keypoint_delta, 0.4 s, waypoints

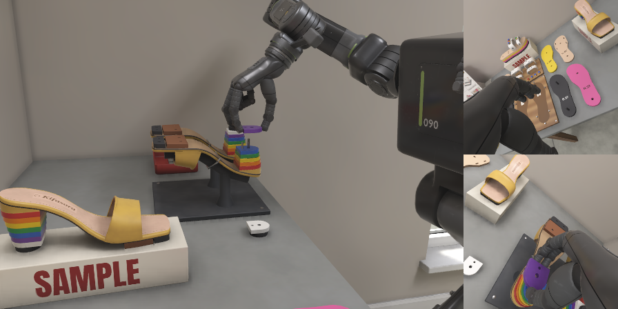R 40 153 777, 0 100 -1, -98 -1 -22, 38, tips 15 19 124, 24 72 125, 6 72 125, -10 42 56, -22 42 51. L 272 28 381, 0 100 0, 94 0 33, 96, tips 15 12 123, 21 -106 124, 4 -106 125, -13 -107 122, -28 -104 102. Base. Camera 343, 0 27 96, 100 -1 0

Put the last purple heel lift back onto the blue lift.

R495515532487501498515501504t501511498i499494499m500494498r500499500l500500500 L500500501 B500500500
